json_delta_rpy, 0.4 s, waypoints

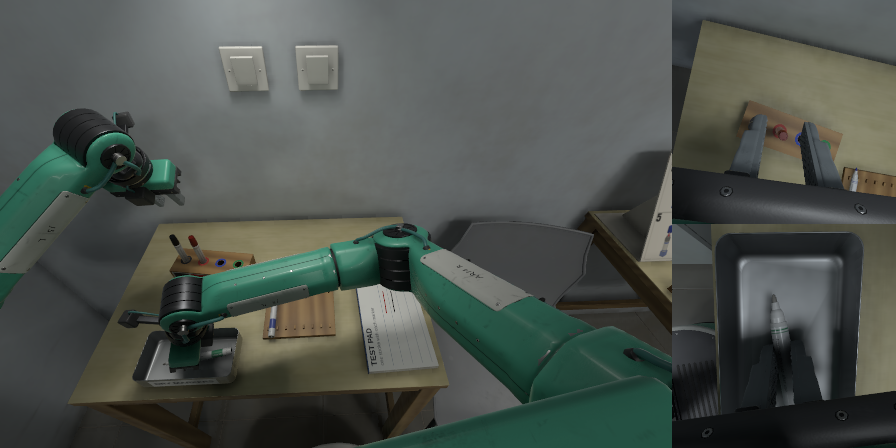R 420 239 776, 0 30 -96, 100 2 0, 13. L 659 231 1005, 43 -5 -90, -11 -99 1, 30. Base. Head -11 46. Camera 135 -14 1416, 68 -14 -72, -20 -98 0

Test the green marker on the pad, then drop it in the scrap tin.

{"right": {"position": {"x": -0.2, "y": 0.3, "z": -5.7}, "grip": 0.00}, "left": {"position": {"x": 0.0, "y": -0.2, "z": 0.0}}, "base": {"forward": -0.1, "left": 0.0, "turn_left": 0.0}}
